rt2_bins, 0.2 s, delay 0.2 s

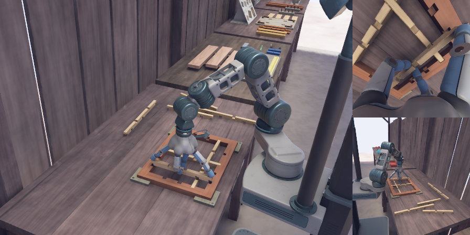R 389 218 50, 0 2 -100, -16 99 2, 8, tips 0 -14 157, 121 0 140, 0 13 157, -120 0 142. Base. Camera -117 1122 876, 44 -74 -50, -85 -53 4

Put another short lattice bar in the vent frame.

0 128 128 124 128 128 128 255 128 128 128 128 128 128 128 128 128 128 128 128 128 128 128
